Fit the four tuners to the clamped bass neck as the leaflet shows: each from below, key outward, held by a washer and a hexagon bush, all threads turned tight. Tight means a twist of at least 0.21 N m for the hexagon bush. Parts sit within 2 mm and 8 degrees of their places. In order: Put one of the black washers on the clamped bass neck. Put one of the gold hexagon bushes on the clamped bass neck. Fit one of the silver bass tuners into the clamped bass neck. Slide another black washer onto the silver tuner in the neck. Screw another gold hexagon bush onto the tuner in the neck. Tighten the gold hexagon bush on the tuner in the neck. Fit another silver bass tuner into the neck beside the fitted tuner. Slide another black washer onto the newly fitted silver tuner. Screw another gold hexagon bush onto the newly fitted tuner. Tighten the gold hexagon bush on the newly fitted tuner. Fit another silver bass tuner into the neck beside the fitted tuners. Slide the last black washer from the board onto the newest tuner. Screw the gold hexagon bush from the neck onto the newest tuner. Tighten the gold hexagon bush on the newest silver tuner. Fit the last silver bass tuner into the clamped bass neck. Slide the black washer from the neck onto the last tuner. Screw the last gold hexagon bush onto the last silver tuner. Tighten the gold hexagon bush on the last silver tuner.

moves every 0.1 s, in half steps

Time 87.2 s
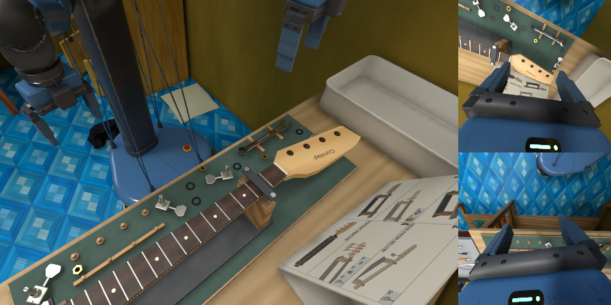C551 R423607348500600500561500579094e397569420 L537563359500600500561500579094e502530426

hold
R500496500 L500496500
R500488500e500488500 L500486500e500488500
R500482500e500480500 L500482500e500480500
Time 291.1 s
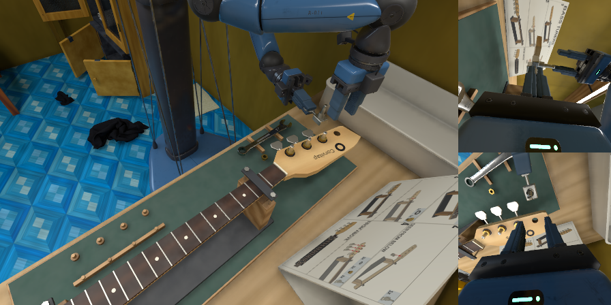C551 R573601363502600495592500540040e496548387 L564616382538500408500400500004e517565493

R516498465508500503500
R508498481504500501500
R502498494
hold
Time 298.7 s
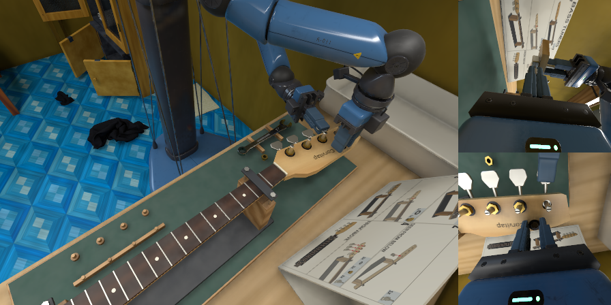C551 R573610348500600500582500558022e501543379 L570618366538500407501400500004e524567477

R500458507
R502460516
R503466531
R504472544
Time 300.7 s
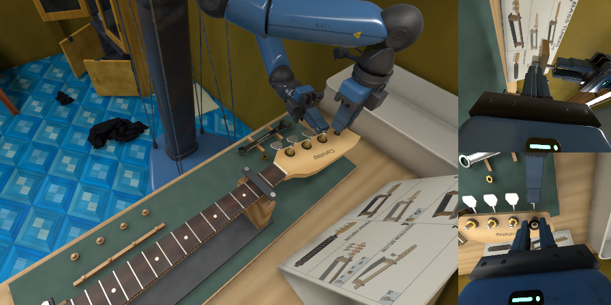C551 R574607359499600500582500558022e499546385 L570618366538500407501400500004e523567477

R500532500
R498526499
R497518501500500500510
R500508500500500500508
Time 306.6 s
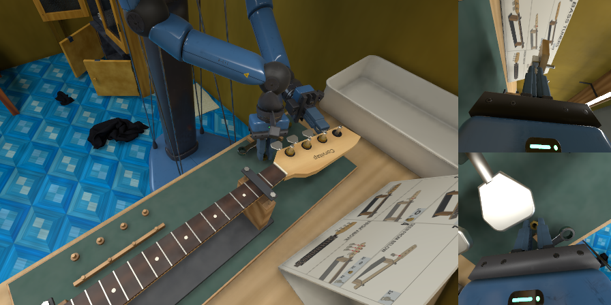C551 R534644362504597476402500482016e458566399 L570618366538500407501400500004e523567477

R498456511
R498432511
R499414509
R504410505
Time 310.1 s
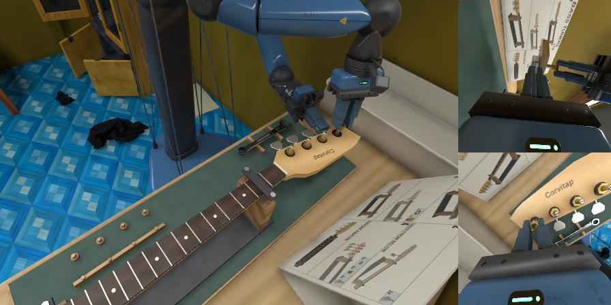C551 R574607359504597477402500482016e494551391 L570618366538500407501400500004e523567477

R500522500
R500516500500500500512
hold
hold
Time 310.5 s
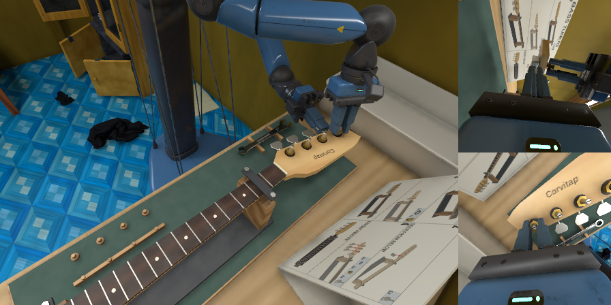C551 R574611359504597477402500482016e494551391 L570618366538500407501400500004e523567477

hold
hold
hold
hold
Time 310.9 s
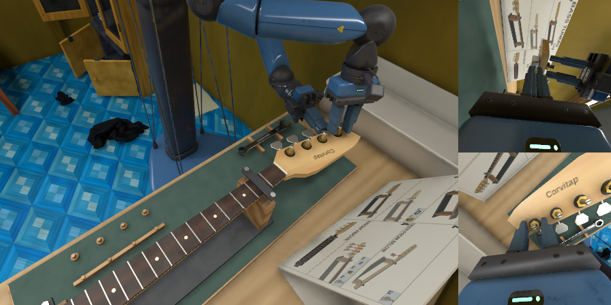C551 R574611359504597477402500482028e494551391 L570618366538500407501400500004e523567477

R499500502504500501500
R499500502511500502500
R500500500517500504500
R500500500522500503500
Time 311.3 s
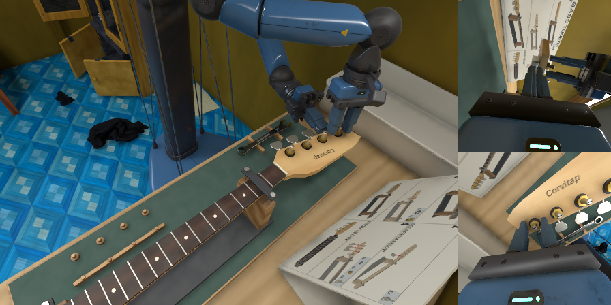C551 R574611359502599486402500482028e496549389 L570618366538500407501400500004e523567477

R500500500524500504500
R500498500519500503500
R500498500513500502500
R497502501508500503500
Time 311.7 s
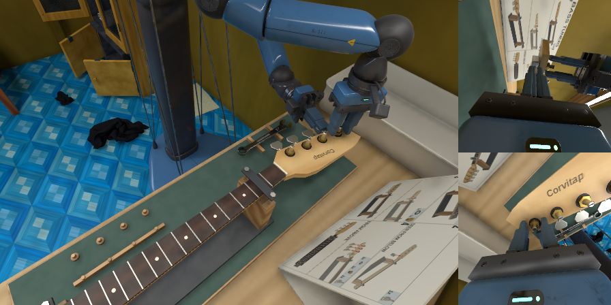C551 R574611359500600499402500482028e498546385 L570618366538500407501400500004e523567477

hold
hold
hold
R500498500501500498472
hold
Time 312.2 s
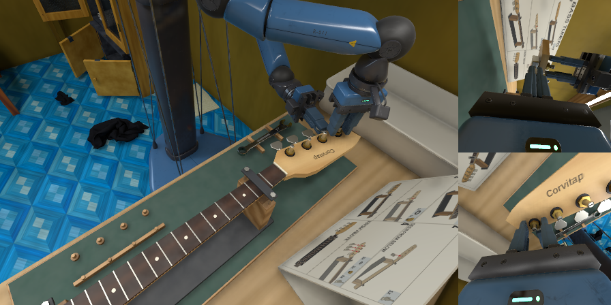C551 R574611359500600500402500482028e499546385 L570618366538500407501400500004e523567477

R500500500500500500500
hold
hold
hold
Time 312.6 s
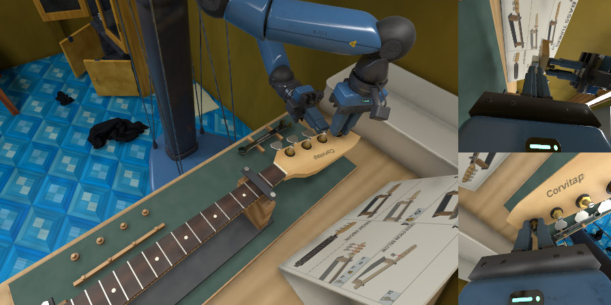C551 R574611359500600500402500482016e499546385 L570618366538500407501400500004e523567477

hold
hold
R499500502500546500500
R499500502500592500500
R499502502500608500500
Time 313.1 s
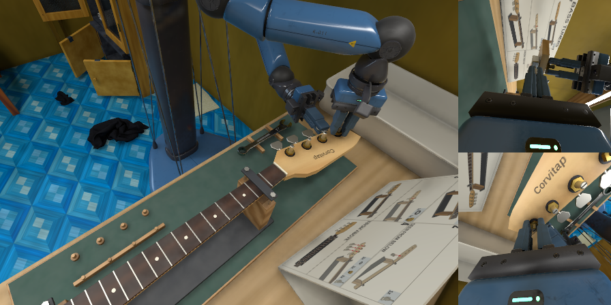C551 R574611359500600500403500526016e499546385 L570618366538500407501400500004e523567477

R500502500500610500500
R500500500500610500500
R500500500500610500500
R500500500500610500500
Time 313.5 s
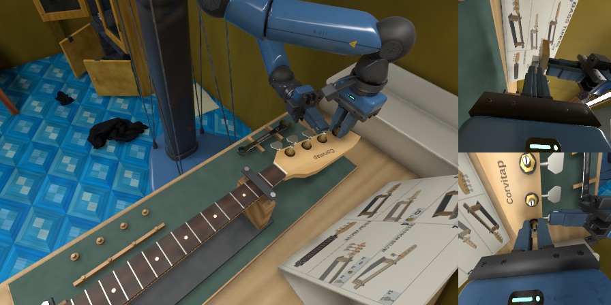C551 R574611359499600500454500589016e499546385 L570618366538500407501400500004e523567477

R500500500498610499500
R500500500498610499500
R500500500500610500500
R500500500500610500500
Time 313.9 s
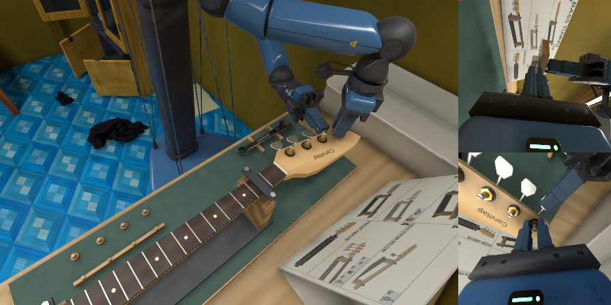C551 R574611359499600500536500593016e499545385 L570618366538500407501400500004e524567477

R500500500498610499500
R500502500498610499500
R500502500498610499500
R500500500498608499500
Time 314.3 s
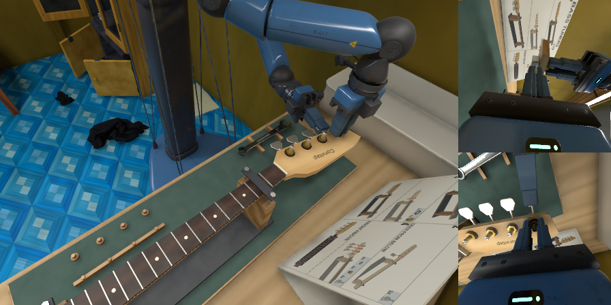C551 R574611359499600500593500537016e499545385 L570618366538500407501400500004e524567477

R500500500498610499500
R500500500498610499500
R500502500498610499500
R500502500500610500500
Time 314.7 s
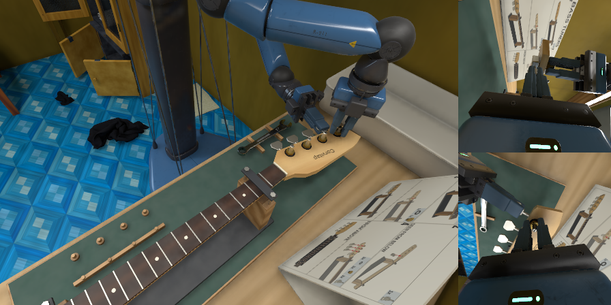C551 R574611359500600500590500456016e499546385 L570618366538500407501400500004e524567477

R500500500500610500500
R500500500498610499500
R500500500498610499500
R500500500500610500500
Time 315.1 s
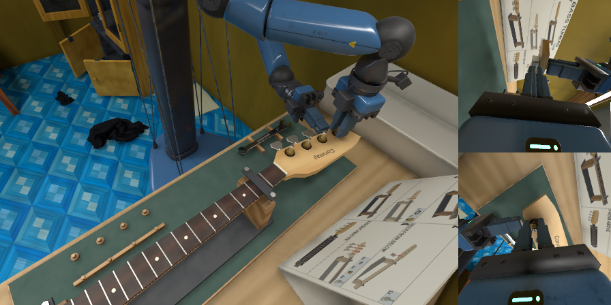C551 R574611359500600500527500404016e499546385 L570618366538500407501400500004e524567477

R500500500500602500510
R500500500500562500500
R500500500498522499500
hold
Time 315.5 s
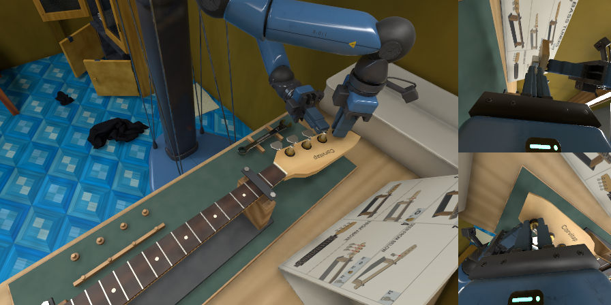C551 R574611359500600500489500401016e499546385 L570618366538500407501400500004e523567477

hold
hold
R499500502500492500500
R499498502500454500500
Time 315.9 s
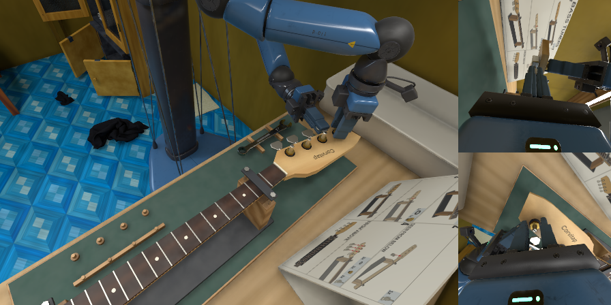C551 R574612359500600500496500400026e499546385 L570618366538500407501400500004e523567477

R500496500500412500500
R500496500500392500500
R498498499500390500500
R498500499500390500500
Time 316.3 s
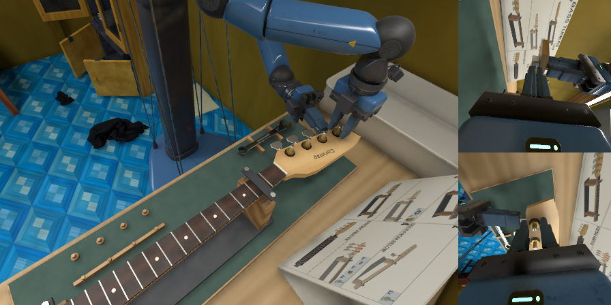C551 R574611359500600500569500427026e499546385 L570618366538500407501400500004e523567477

R500500500500390500500
R500500500500390500500
R499500502500390500500
R499498502500390500500
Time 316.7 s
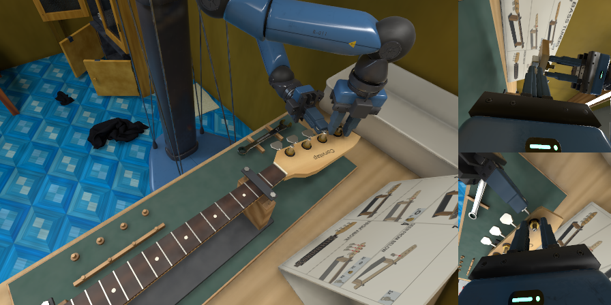C551 R574611359500600500600500491026e499546385 L570618366538500407501400500004e523567477

R500498500500390500500
R500500500500390500500
R500500500500390500500
R500498500498388499500
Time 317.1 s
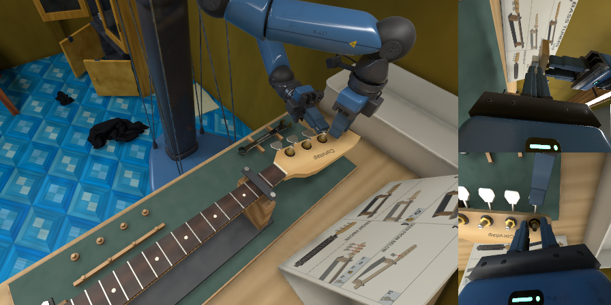C551 R574611359500600500573500568026e499546385 L570618366538500407501400500004e523567477

R500498500498390499500
R499500502500390500500
R499500502500390500500
R500500500500390500500
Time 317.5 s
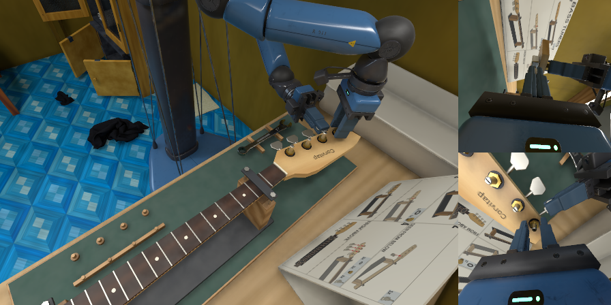C551 R574611359500600500488500599026e499546385 L570618366538500407501400500004e523567477

R500500500500390500500
R500498500500390500500
R500498500500396500474
R500498500500436500500
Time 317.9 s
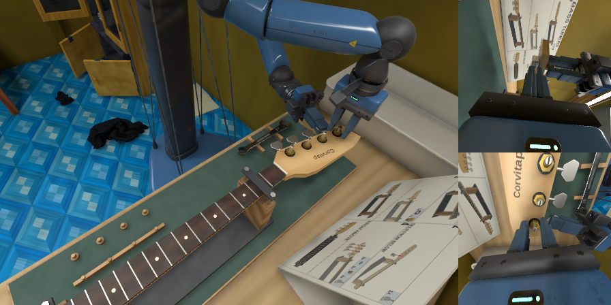C551 R574611359500600500422500562026e499546385 L570618366538500407501400500004e523567477

R498500499498478499500
hold
R500500500
hold
R500500500500508500500
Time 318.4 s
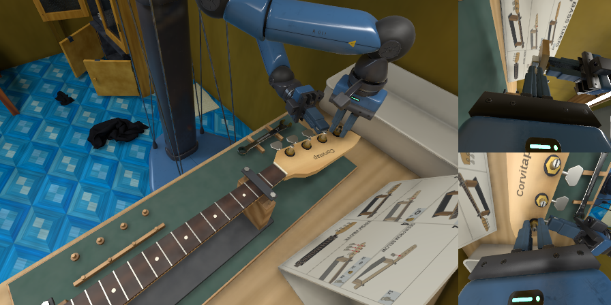C551 R574611359500600500419500559016e499546385 L570618366538500407501400500004e524567477

R500500500500548500500
R500500500500588500500
R500500500500606500500
R500500500500610500500
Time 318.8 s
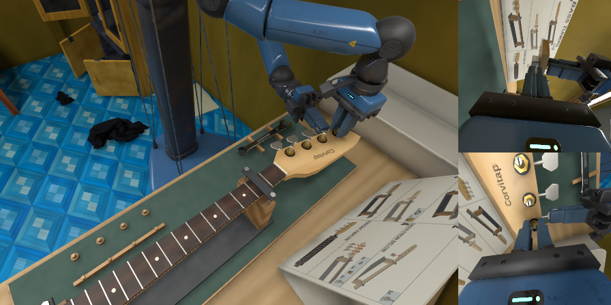C551 R574611359500600500463500593016e499546385 L570618366538500407501400500004e523567477

R500500500500610500500
R500500500500610500500
R500500500500610500500
R500500500500610500500
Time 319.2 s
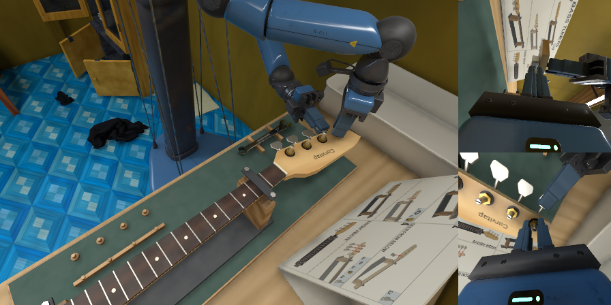C551 R574611359500600500534500594016e499546385 L570618366538500407501400500004e523567477

R500500500500610500500
R500500500498612499500
R500500500498612499500
R500500500498610499500
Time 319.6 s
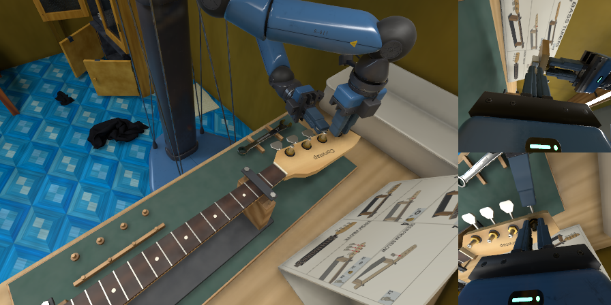C551 R574611359499600500596501527016e499545385 L570618366538500407501400500004e524567477

R500500500500610500500
R500500500499610497500
R500502500498610499500
R500502500500610500500
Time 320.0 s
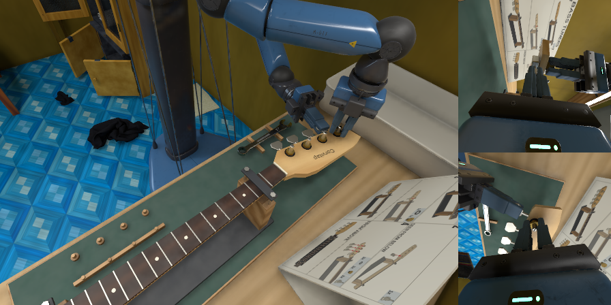C551 R574611359500600500590500456016e499545385 L570618366538500407500400500004e524567477

R500500500498610499500
R500500500498610499500
R500500500498610499500
R500500500498604499500
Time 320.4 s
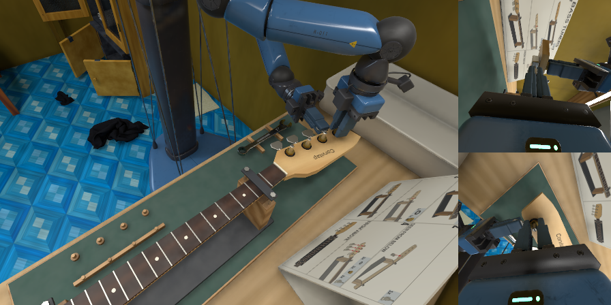C551 R574611359500600501517501402016e499546385 L570618366538500407501400500004e524567477

R500500500498564499500
R500502500498522499500
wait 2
R500500500498500499510
hold
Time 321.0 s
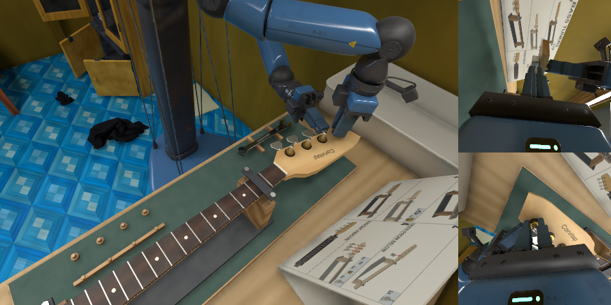C551 R574611359500600500489500401016e499546385 L570618366538500407501400500004e524567477

hold
hold
hold
hold
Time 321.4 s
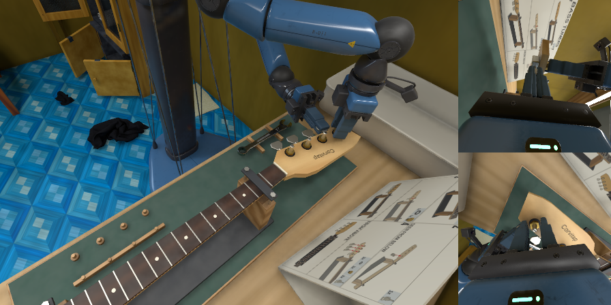C551 R574611359500600500489500401026e499546385 L570618366538500407501400500004e523567477

R500498500500492500500
R500498500500452500500
R500498500500412500500
R500500500500394500500
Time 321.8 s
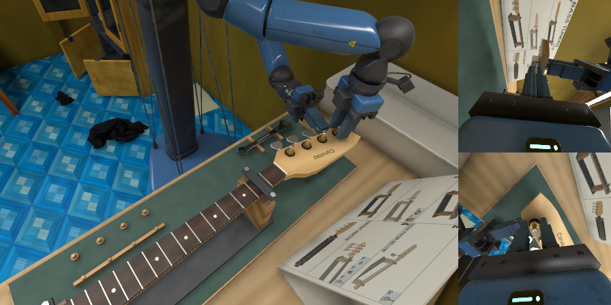C551 R574611359500600500533500406026e499546385 L570618366538500407501400500004e523567477

R500500500500390500500
R499500502500390500500
R499498502500390500500
R500498500500390500500
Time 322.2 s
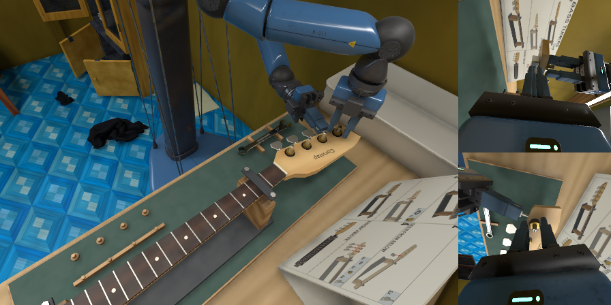C551 R574611359500600500592500461026e499546385 L570618366538500407501400500004e523567477

R500500500500390500500
R500500500500390500500
R500500500500390500500
R500498500500390500500
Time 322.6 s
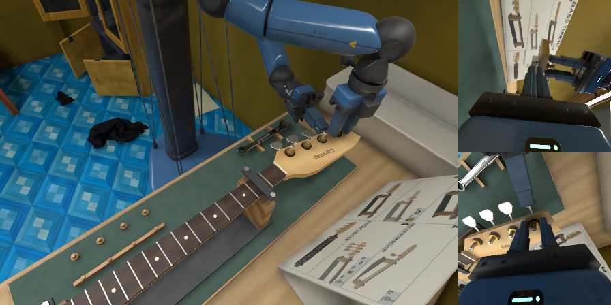C551 R574611359500600500591500542026e499546385 L570618366538500407501400500004e523567477

R497498501500390500500
R497500501500388500500
R500500500500390500500
R500498500500390500500
